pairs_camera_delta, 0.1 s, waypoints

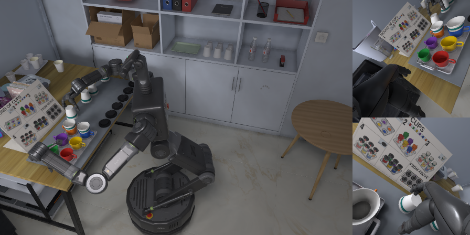R -707 -66 1905, 2 75 66, -94 -20 26, 91, tips 15 -6 125, 24 100 126, 7 100 126, -10 40 66, -22 39 60. L -685 243 1489, 1 75 67, 68 48 -55, 96, tips 15 12 123, 21 -106 124, 4 -106 125, -13 -107 122, -28 -104 102. Base. Camera 2094, -1 -75 -66

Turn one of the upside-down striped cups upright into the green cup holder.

R: position x=-40 y=-30 z=+43 rotation rx=+0.4 ry=+13.1 rz=+11.6 grip=-1 thumb thumb_x=+0 thumb_y=-1 thumb_z=+0 index index_x=+0 index_y=-1 index_z=+0 middle middle_x=+0 middle_y=+0 middle_z=+0 ring ring_x=+0 ring_y=+0 ring_z=+0 little little_x=+0 little_y=+0 little_z=-1 | L: position x=+0 y=-1 z=+0 rotation rx=+0.0 ry=-0.4 rz=-0.1 | base forward=+0 left=+0 turn_left=+0.0
